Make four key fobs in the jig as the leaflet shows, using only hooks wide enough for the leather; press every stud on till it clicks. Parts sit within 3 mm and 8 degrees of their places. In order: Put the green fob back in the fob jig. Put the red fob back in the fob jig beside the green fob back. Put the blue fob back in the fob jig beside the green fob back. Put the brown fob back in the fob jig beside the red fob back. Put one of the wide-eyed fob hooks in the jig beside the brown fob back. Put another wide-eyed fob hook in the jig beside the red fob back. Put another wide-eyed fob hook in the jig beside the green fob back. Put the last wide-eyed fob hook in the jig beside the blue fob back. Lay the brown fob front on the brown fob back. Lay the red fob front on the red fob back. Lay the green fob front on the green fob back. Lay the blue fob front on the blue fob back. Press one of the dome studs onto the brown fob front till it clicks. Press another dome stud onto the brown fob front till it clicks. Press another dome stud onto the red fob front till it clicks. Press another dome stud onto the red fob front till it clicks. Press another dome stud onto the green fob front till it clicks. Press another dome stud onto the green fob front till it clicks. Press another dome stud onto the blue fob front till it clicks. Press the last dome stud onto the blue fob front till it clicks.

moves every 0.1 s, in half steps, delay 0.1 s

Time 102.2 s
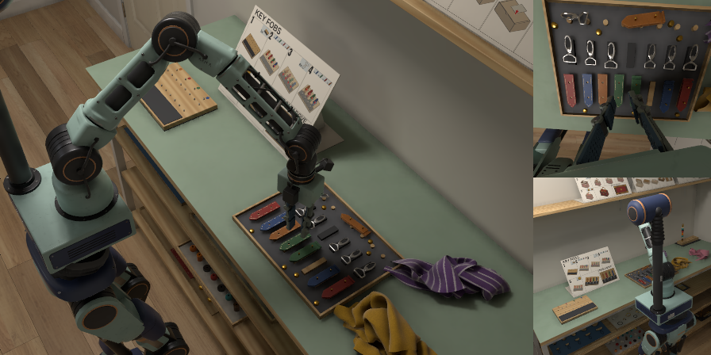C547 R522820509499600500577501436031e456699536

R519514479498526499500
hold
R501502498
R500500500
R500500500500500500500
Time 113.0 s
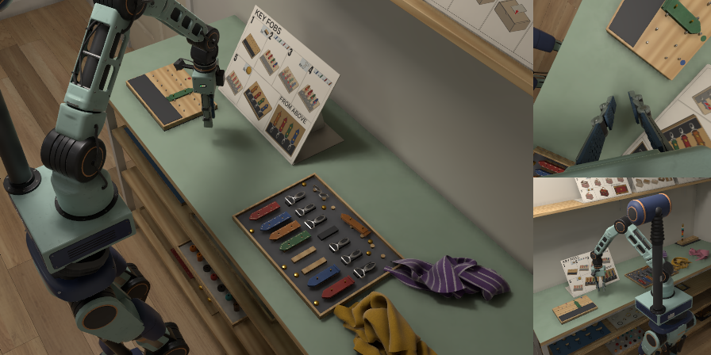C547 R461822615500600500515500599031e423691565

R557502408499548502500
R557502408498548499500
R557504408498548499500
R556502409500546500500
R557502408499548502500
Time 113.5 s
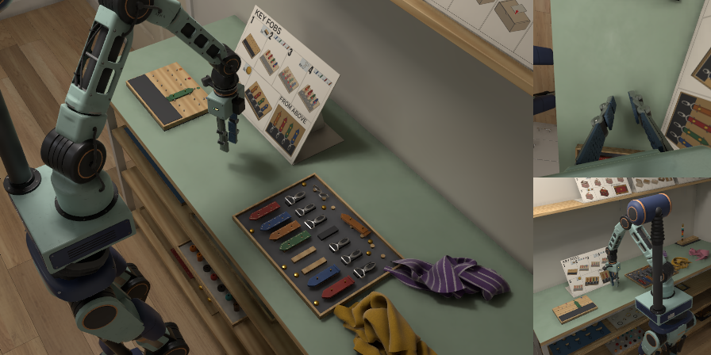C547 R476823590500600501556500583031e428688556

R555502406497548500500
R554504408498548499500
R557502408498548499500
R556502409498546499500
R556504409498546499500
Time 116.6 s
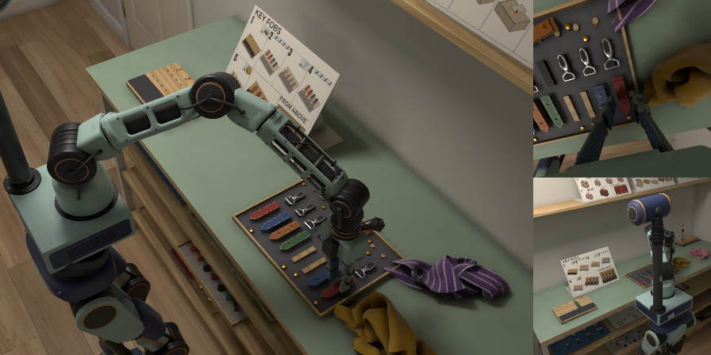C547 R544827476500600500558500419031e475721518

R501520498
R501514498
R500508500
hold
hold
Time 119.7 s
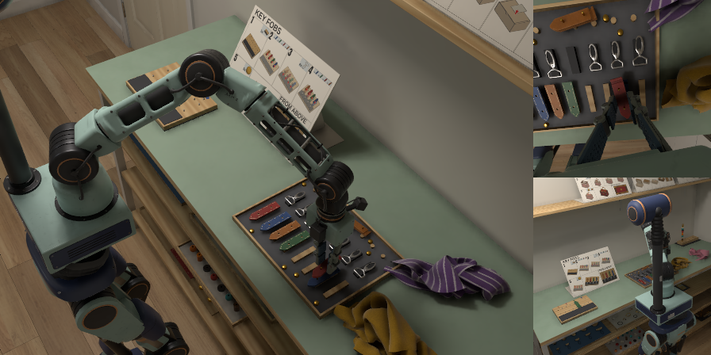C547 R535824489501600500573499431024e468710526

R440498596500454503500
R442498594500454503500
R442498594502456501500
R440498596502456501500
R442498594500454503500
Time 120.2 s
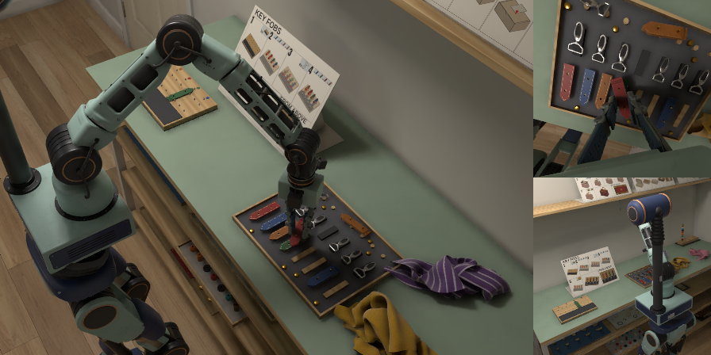C547 R520824516500600500594500467024e455698537

R443500595500454503500
R443500595500456500500
R440500596502456501500
R442498594502456501500
R442498594502456501500
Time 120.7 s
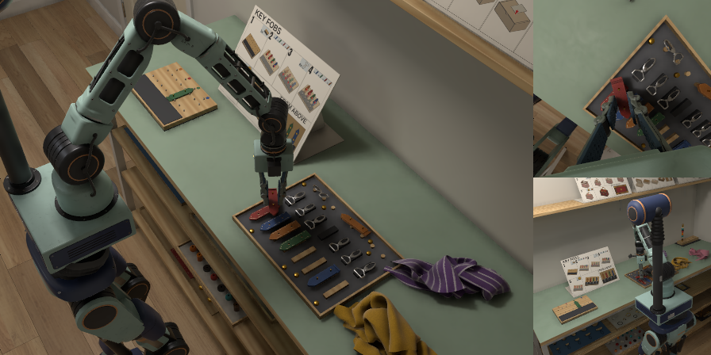C547 R504824542500600500600500510024e443691544

R440498596500456503500
R442498597500454500500
R443500595500454500500
R442500594502456501500
R442500594502456501500
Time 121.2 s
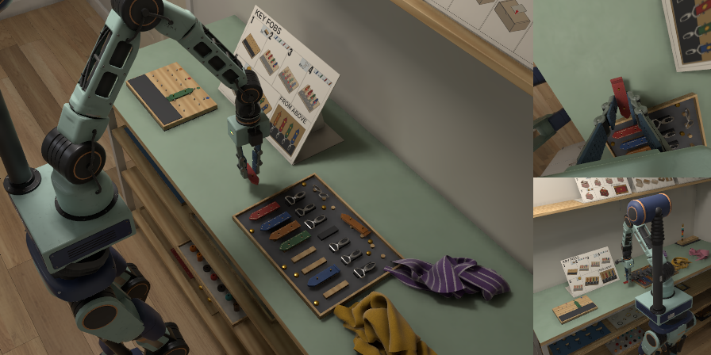C547 R488824568500600500586500550024e433688552

R442500594502456501500
R442498597502454501500
R443498595500454500500
R442500594500456500500
R440500596502456501500
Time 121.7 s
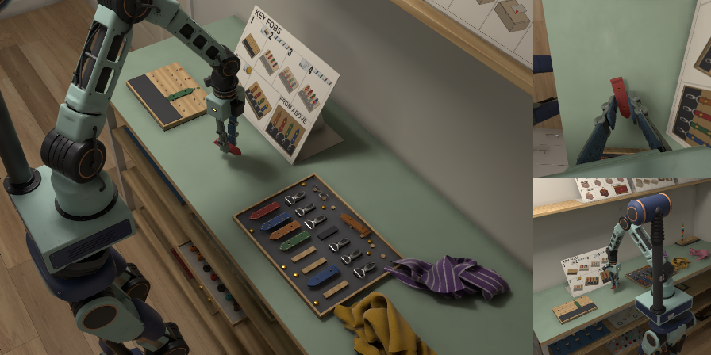C547 R473823594500600500558500582024e425688559

R443500592502456501500
R440500596502454501500
R442500594502454501500
R443500595502454501500
R442500594502456501500
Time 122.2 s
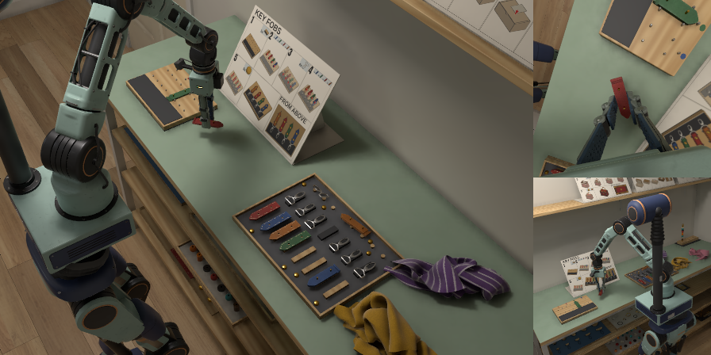C547 R457823620500600500518501598024e420693569

R440500596503456500500
R442500594503456500500
R443500595501454498500
R443500595500456500500
R442500594502458501500
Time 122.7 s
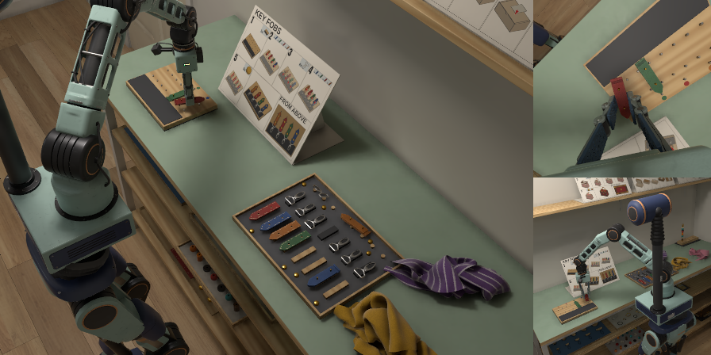C547 R441823646500600499476501597024e416702580

R445502589503462500500
R448506583503470500500
R455510571502478501500
R471514546502488501500
R486516525503494500500
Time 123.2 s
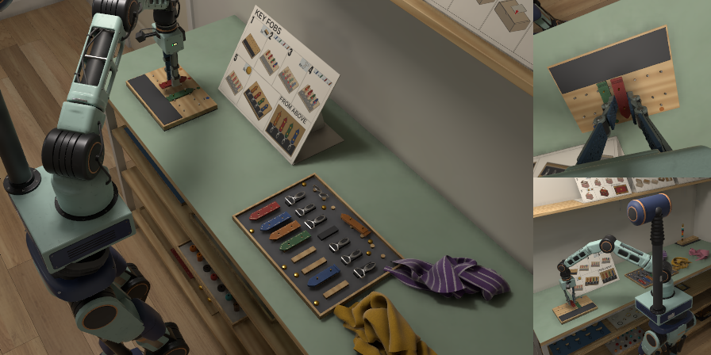C547 R427824669500600499447501585024e412718592

R495512509
hold
hold
hold
hold
R502504501
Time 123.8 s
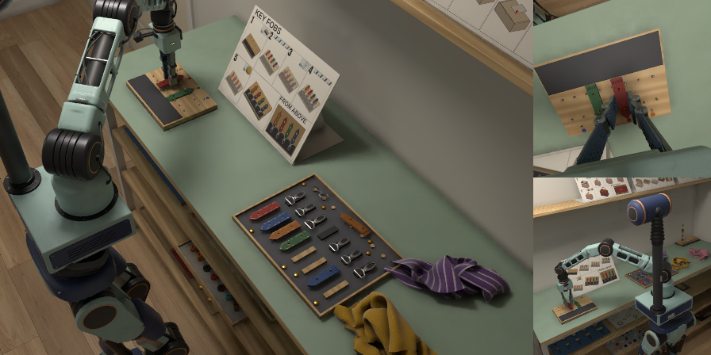C547 R425826673500600500444500583024e411721594

R502508501
R503514500
R501516498
R501512498
R500508500
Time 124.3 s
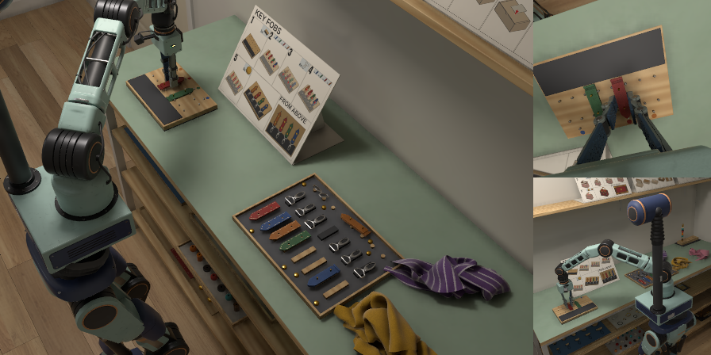C547 R426829673500600500445500583024e411723594

hold
R500502500500500500515
R500500500500500500507
hold
hold
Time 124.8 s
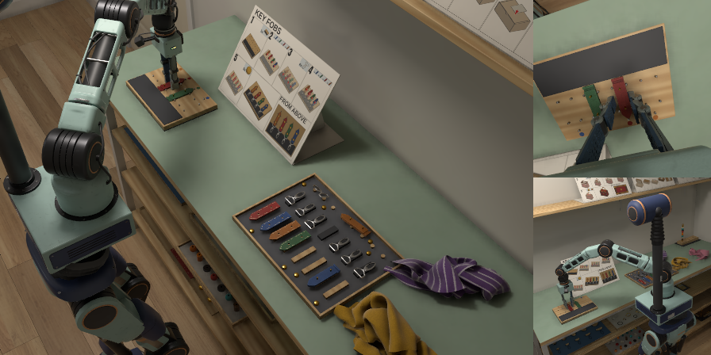C547 R426830673500600500445500583034e411723594

hold
hold
R500490500
R501478498
R506460489500504500500
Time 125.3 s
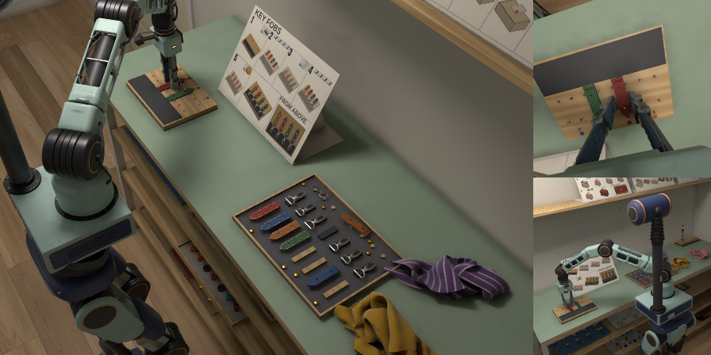C547 R426828673500600500445500583031e411723594

R514452475497508500500
R531464451500516500500
R545484426500526500500
R553496409499538502500
R555500406499544502500e524446453
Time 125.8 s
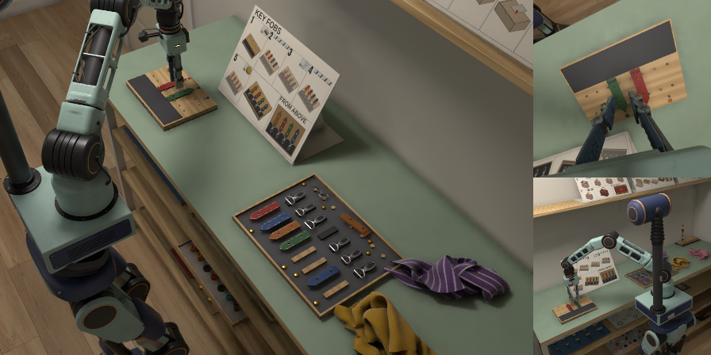C547 R433820660500600500458500591031e413710587

R557502405498546499500
R555502406498548499500
R557502405497548500500
R558502406499548502500
R558502406498548499500
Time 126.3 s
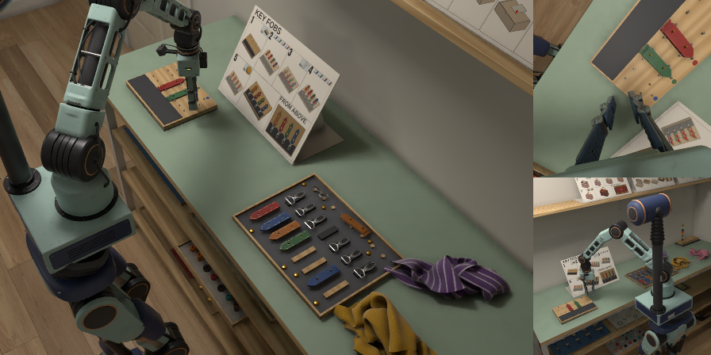C547 R448821634500600500501500600031e417697574

R555502406498548499500
R554502405497548500500
R557502405497546500500
R557502408500546500500
R555504406500546500500
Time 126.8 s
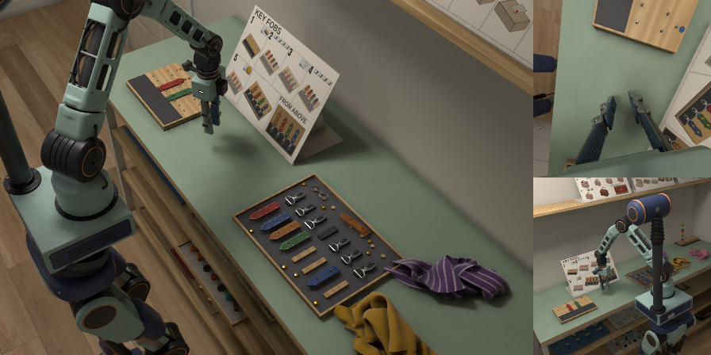C547 R463822608500600500545500589031e421690564

R557504405498548499500
R555502406497548500500
R555502406497548500500
R555502403498548499500
R557502405500548500500
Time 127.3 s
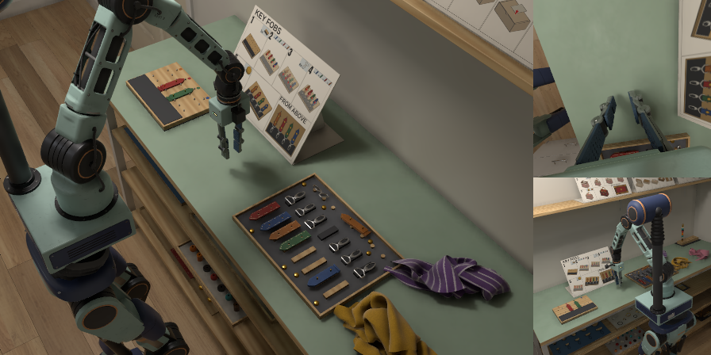C547 R478823582499600500580500560031e427687556

R557502405500548500500
R557504405498548499500
R555504406498546499500
R557504405498548499500
R557502405500548500500
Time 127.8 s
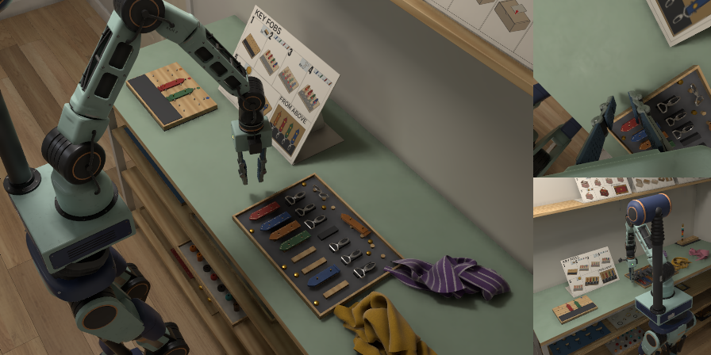C547 R493824556500600501598500519031e435688549

R555502406500546500500
R557502405498548499500
R555504406498548499500
R557504405498548499500
R557504405500548500500
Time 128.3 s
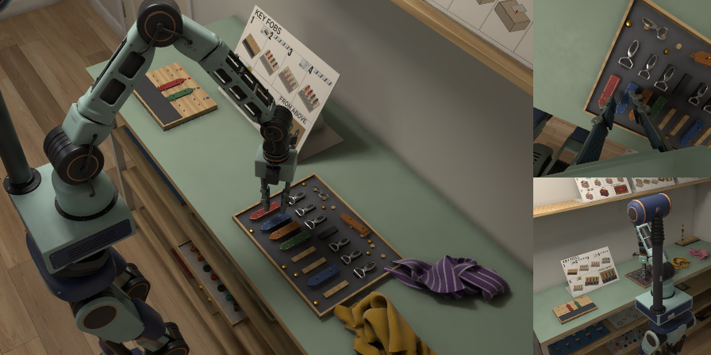C547 R508824530500600501597500474031e446692543

R557502408500546500500
R557502405498548499500
R557504405498548499500
R557504408498544499500
R555504406498540499500
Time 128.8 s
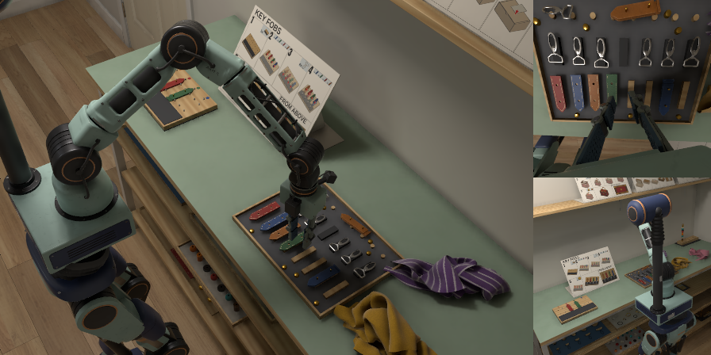C547 R524825504499600501576501435031e459702535

R551502415500532497500
R544502425500526497500
R531502451498514499500
R518502471498506499500
R508500486
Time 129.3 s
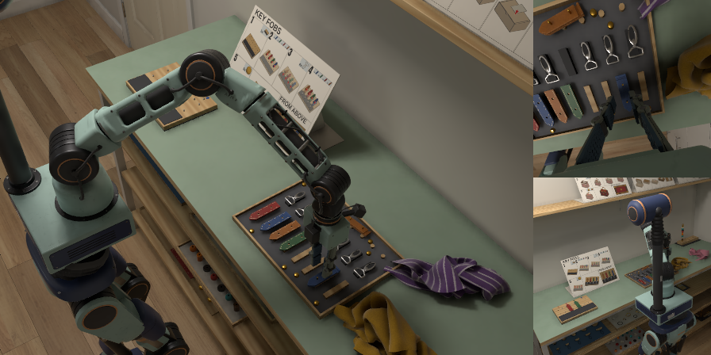C547 R535826485499600500558501419031e469712525

hold
hold
hold
hold
hold
R502506501
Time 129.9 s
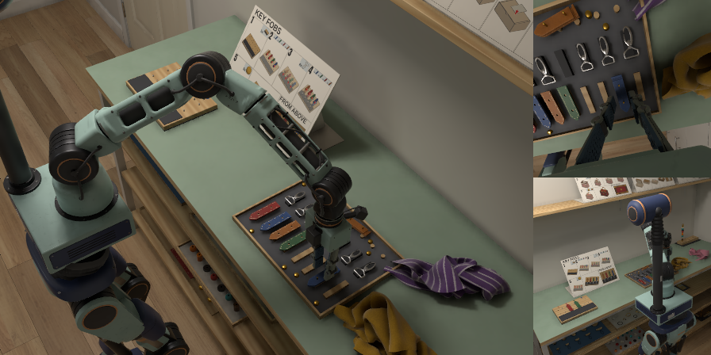C547 R535826484500600500558500418031e470713525

R502514501
R502522501
R500524503
R500520503
R500514500
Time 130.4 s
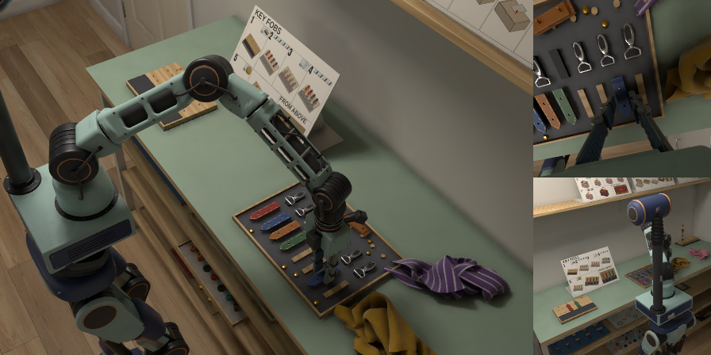C547 R535830485500600500558500419031e471715524

R500508500
hold
R500500500
R500500500500498500488
hold
R500500500500500500500
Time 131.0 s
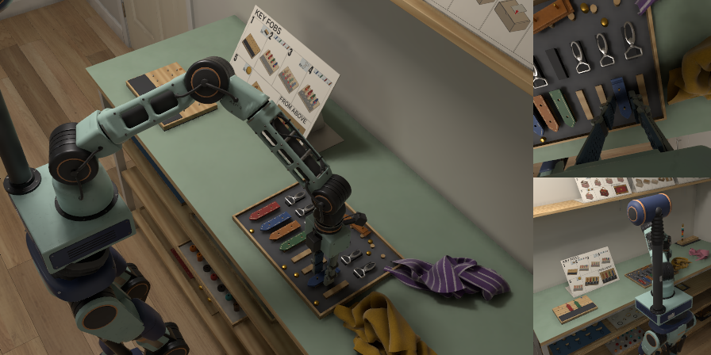C547 R535832485500600500558500419030e472716524

hold
hold
hold
R500492500
R500484500
R500476500
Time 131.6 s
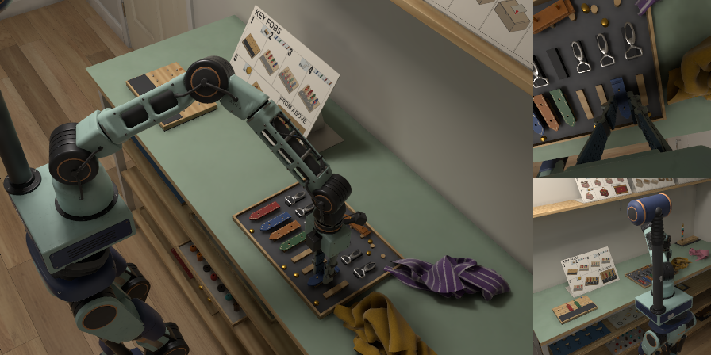C547 R535831485500600500558500419024e472716524

R500472500
R500472500
R500478500
R500490500
hold
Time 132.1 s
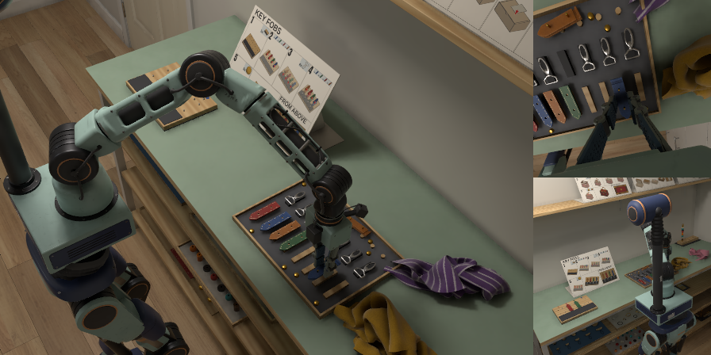C547 R535824485500600500558500419024e470712525

hold
R494500508500496500500
R487500520500488500500
R477498543500476500500
R464498563500466500500
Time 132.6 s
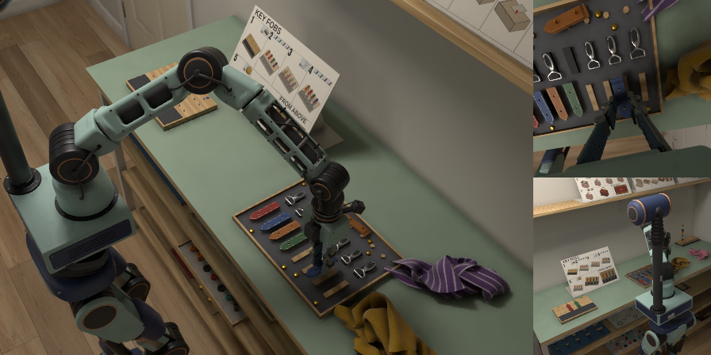C547 R533824488500600500564500423024e469711526

R453498580500458500500
R447498591499450502500
R447498593500448503500
R445500594500448503500
R445500594502448501500
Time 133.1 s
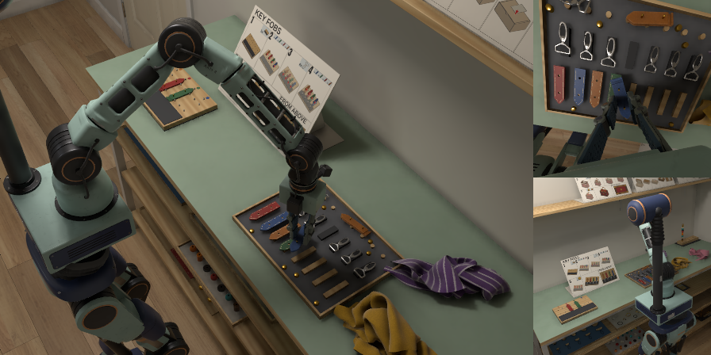C547 R521824511500600500590500457024e458700535

R443498595502446501500
R445498594500448503500
R446498595500448503500
R446498595502446501500
R445498594500446500500
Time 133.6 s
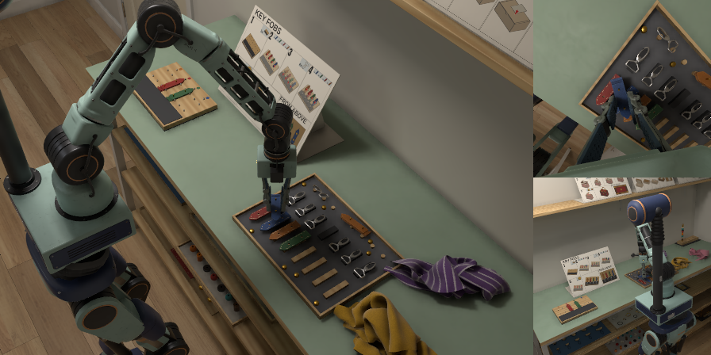C547 R506824537500600500600500506024e446692542

R445500594500448500500
R443500595502448501500
R446498592502448501500
R446498592502448501500
R447500593502448501500
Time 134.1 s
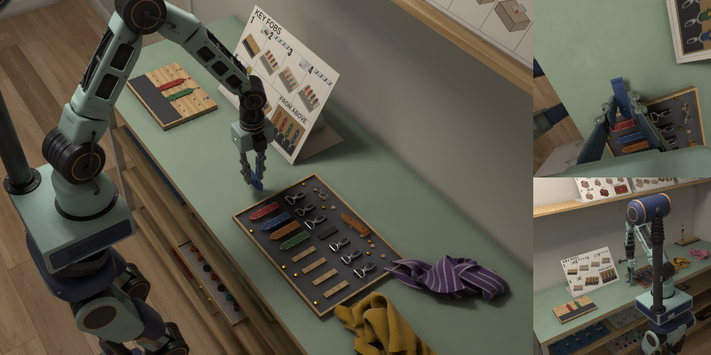C547 R491823562500600500585500553024e436688548

R446500595502448501500
R445498597502448501500
R446498592500448500500
R446500592500448500500
R446500592502448501500
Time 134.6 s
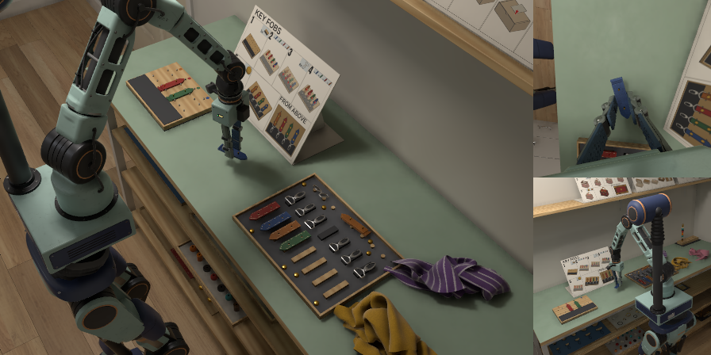C547 R476823588500600500549500587024e429688555

R445500594502448501500
R445500594502448501500
R445500594502448501500
R447498593502448501500
R445500594500448500500
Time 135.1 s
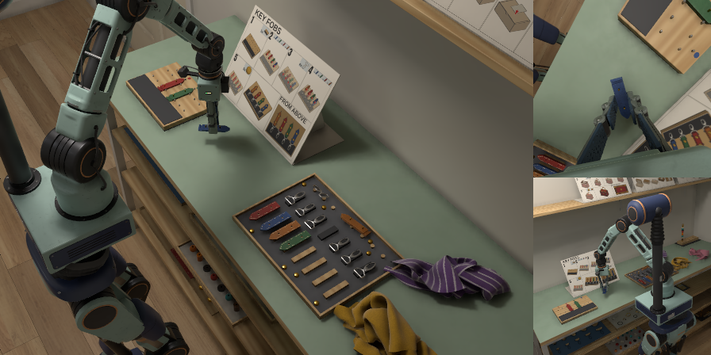C547 R462823614499600500501500600024e424691564

R445500597501448498500
R445500594503448500500
R449500587502452501500
R452506581502460501500
R460512568502470501500
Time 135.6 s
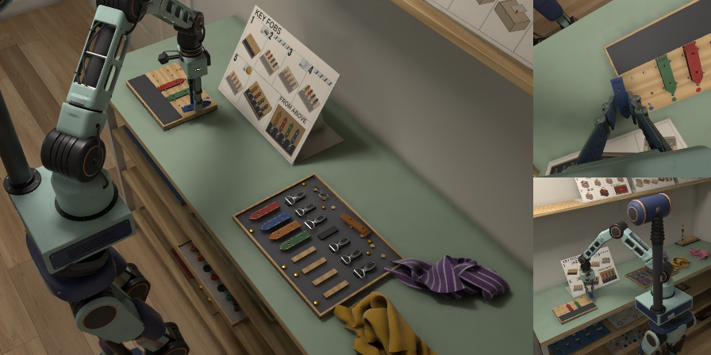C547 R447823639500600499455500589024e421699574

R471514546502480501500
R487514523
R495510509503498500500
R500504503
hold
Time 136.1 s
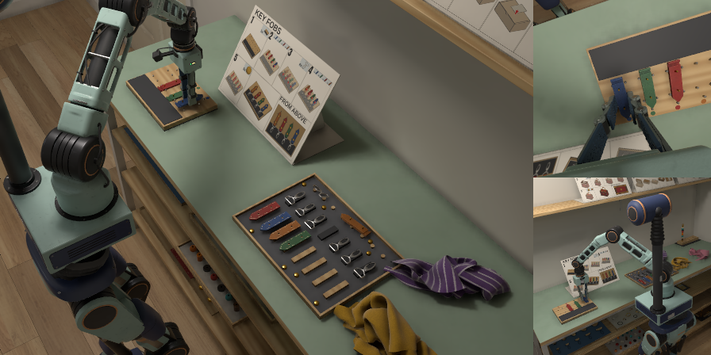C547 R442826648500600500445500583024e420705580

hold
hold
R498504499498500499500
R498510499
R499514502
R500516500
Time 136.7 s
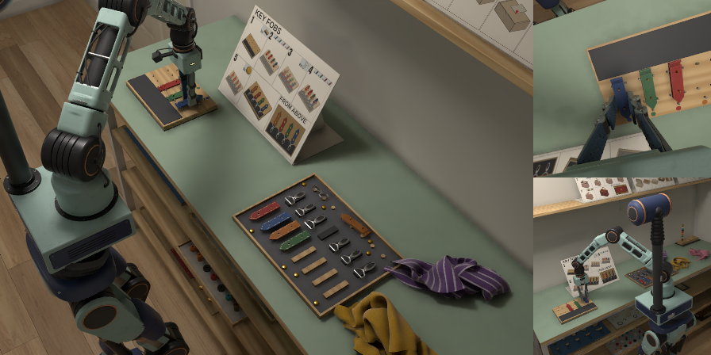C547 R442827648500600500445500583024e420706581

R500514500
R500510500
hold
R500502500500498500514
R500500500500498500507
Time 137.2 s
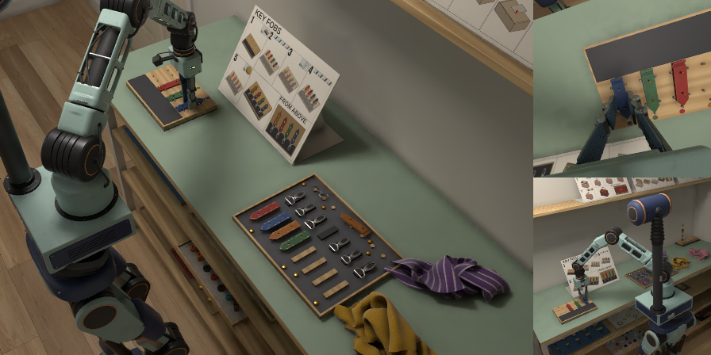C547 R442830648500600500445500583024e420707582

hold
hold
hold
hold
R500490500500500500523
R501478498
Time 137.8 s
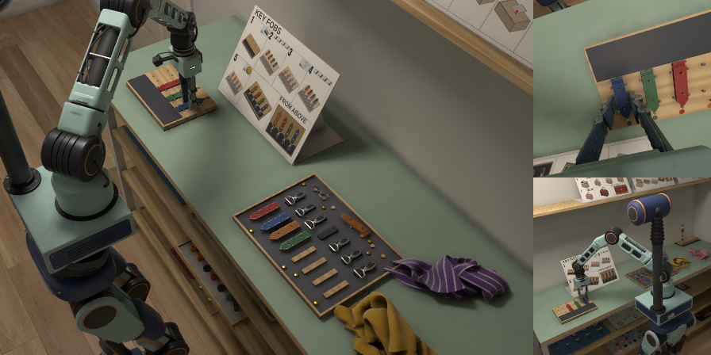C547 R442830648500600500444500583031e420707582

R507460491
R519450482
R539464460
R558486442500498500500
R572498427499496502500
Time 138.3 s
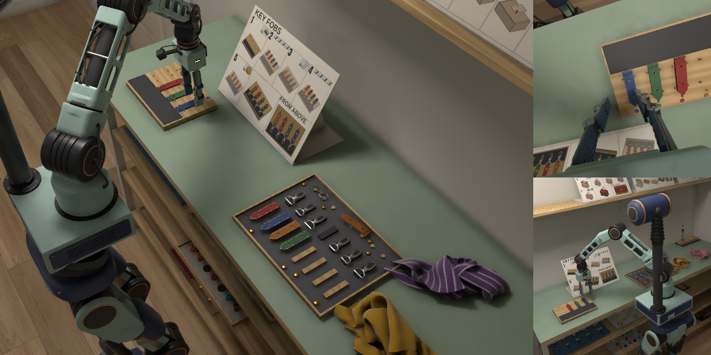C547 R448821641500600500444500583054e421701576

R575500424499496502500
R575502424500496500500
R575502424500496500500
R575504424498496499500e542492459
R577504421498496499500e540494458
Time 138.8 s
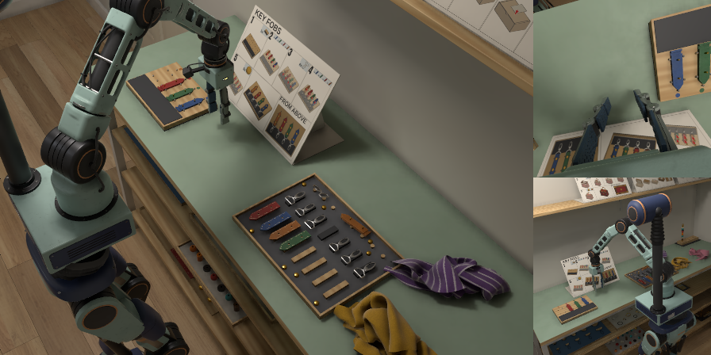C547 R469821620500600500441500580054e431696565

R578502424500496500500
R575502424500496500500
R576504422
R576504422498496499500
R575504424
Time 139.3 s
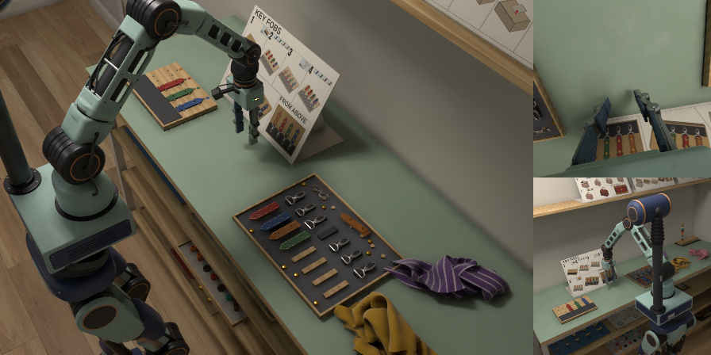C547 R489822599500600500438500578054e441694554

R575504424500496500500
R579504422500496500500
R579502422500496500500
R576502425498496499500
R576504422498496499500
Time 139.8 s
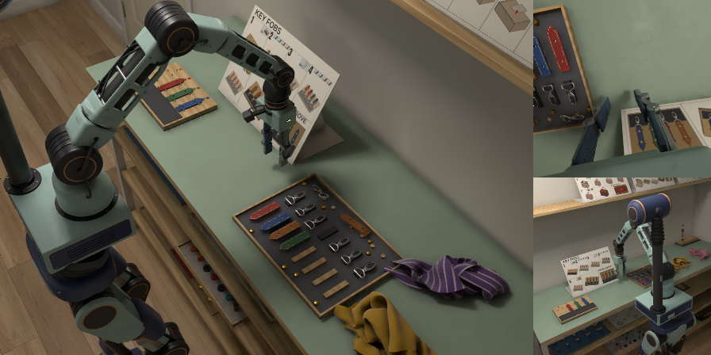C547 R510823577500600500435500576054e452697543

R575504424500496500500
R577504421500496500500
R578504424
R576504422500496497500
R576504422
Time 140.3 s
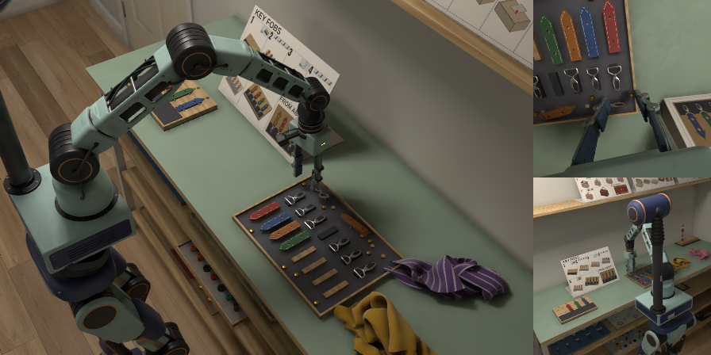C547 R531824556499600500432500573054e462704532

R576502425500496500500
R576504425500496500500
R575504424500496497500
R570504430500496497500
R560502440
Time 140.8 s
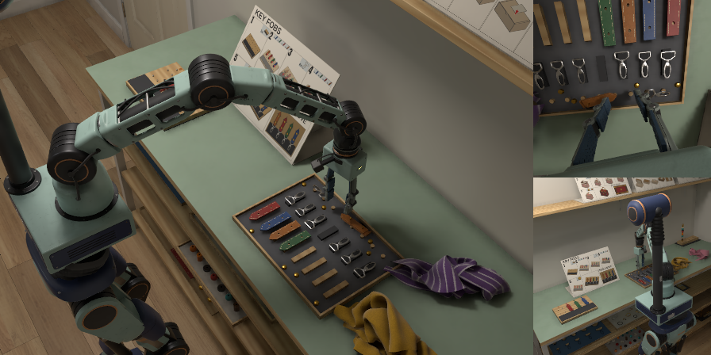C547 R551824535500600500429500571054e472716522

R542504459
R525502474
R512500491
R504500498
hold
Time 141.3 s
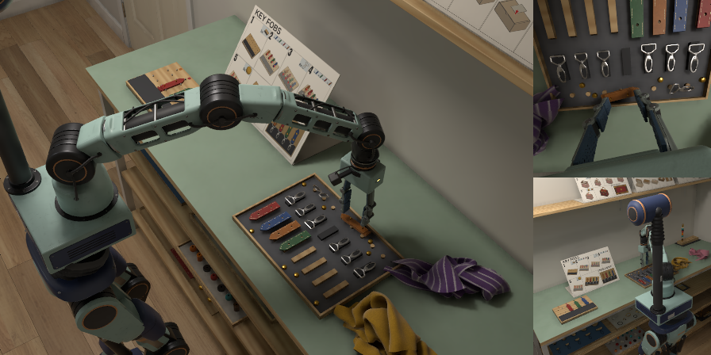C547 R559825526500600500429500570054e477726518

hold
hold
R502506497500498500500
R505514491500496500500
R505520491
R505522494
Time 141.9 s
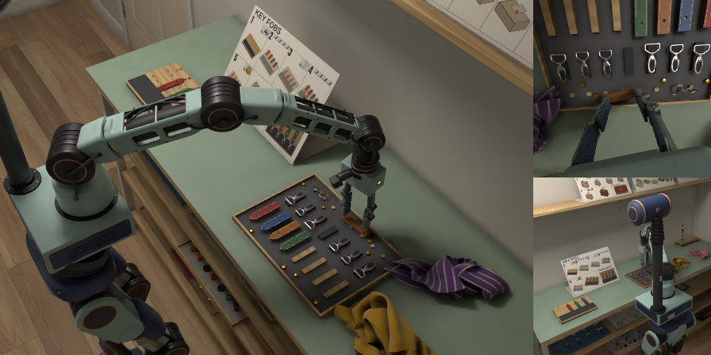C547 R560827525500600499428501569054e477727517

R502522497
R501516498
R501506498
R500502500
R500502500500500500490
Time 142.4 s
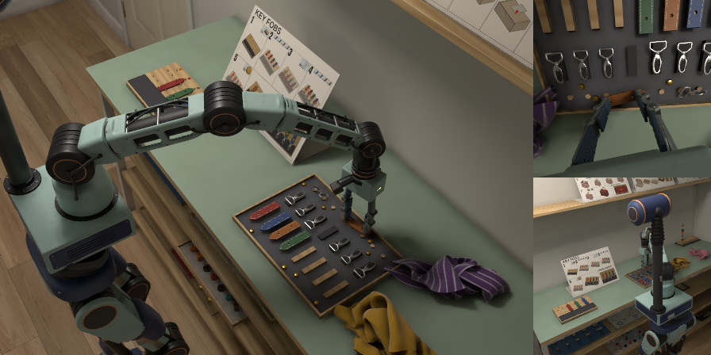C547 R560831525500600500428501569054e478730517

R500502500500500500485
hold
hold
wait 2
R500496500
R500486500
